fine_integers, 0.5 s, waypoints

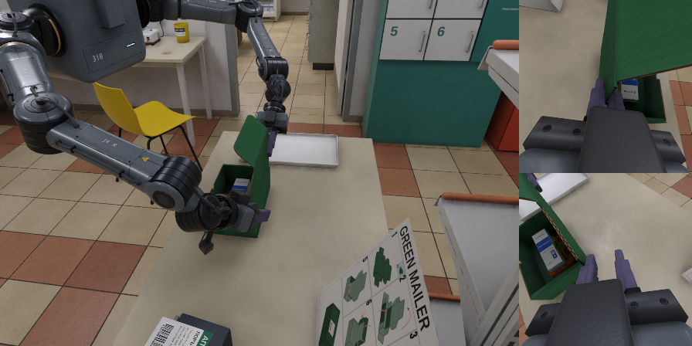R 666 -220 161, 19 80 -57, 97 -23 0, 30. L 567 36 161, 17 -80 -58, -98 -21 0, 8. Base. Camera 963 -779 722, -38 72 -58, 90 44 -3
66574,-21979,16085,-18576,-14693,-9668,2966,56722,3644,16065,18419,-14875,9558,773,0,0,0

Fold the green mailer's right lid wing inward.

65914,-22062,15953,-17241,-15835,-8971,5765,56721,3634,16068,18421,-14865,9562,0,5,-3,0
